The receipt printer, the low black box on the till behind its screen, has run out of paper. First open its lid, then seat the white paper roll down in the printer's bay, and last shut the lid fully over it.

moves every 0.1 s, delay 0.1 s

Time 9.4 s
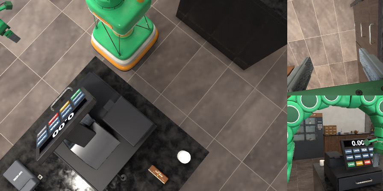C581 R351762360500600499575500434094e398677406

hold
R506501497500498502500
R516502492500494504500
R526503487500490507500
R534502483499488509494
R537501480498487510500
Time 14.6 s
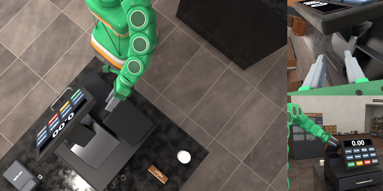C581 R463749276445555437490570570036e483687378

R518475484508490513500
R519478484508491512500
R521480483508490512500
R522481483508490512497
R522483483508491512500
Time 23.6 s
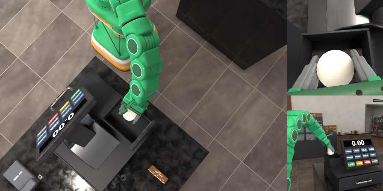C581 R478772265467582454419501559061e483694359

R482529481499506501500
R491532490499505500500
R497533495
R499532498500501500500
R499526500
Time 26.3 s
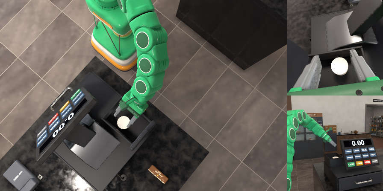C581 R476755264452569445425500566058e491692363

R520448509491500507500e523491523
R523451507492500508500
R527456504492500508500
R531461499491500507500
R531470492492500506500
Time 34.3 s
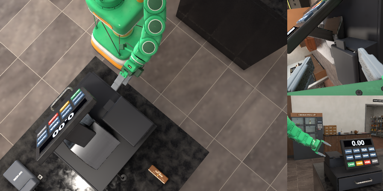C581 R471763300443550435533586538090e496690398

hold
hold
hold
hold
hold
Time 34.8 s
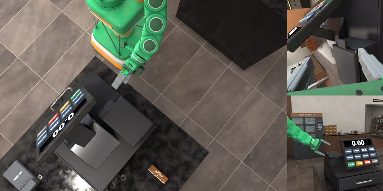C581 R472762301443550435533586538090e496690398

hold
hold
hold
hold
hold
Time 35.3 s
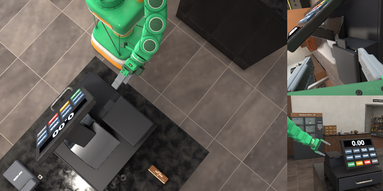C581 R472762301443550435533586538090e496690398

done
